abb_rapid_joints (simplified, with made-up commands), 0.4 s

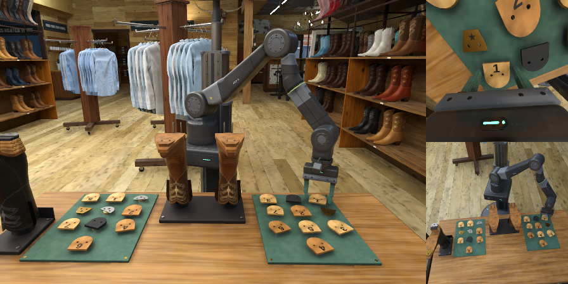R joints -74 62 77 0 40 81, 278 515 730, 0 0 -100, -12 -99 0, 71. Torso joints 436. Base. Camera 1266 435 1209, -92 -29 -28, -30 95 -1
MoveAbsJ [-73.7,62.2,77.2,-0.1,40.5,80.7], v10, fine, tool0;
g_MoveTo 71.0;
Set_torso [435.9];
Set_base [0.0,0.0,0.0];

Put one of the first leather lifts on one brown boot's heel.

MoveAbsJ [-73.8,62.3,77.0,-0.2,40.7,80.8], v10, fine, tool0;
g_MoveTo 47.0;
Set_base [-0.1,0.1,0.0];
